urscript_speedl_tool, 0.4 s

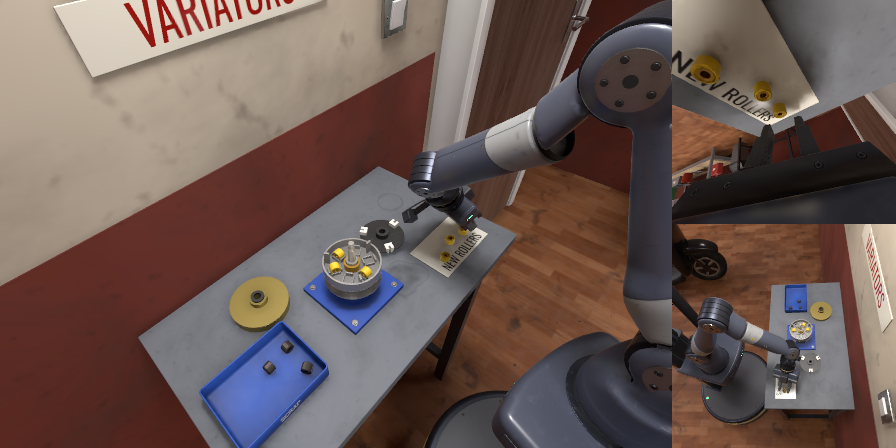R 258 586 577, 50 82 27, -47 -1 88, 32. Camera 631, -4 71 70, 100 6 0

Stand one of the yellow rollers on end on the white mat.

speedl(in_tool([0.034, -0.003, 0.041, 0.00, 0.00, 0.00]), a=5)
rq_move(181)
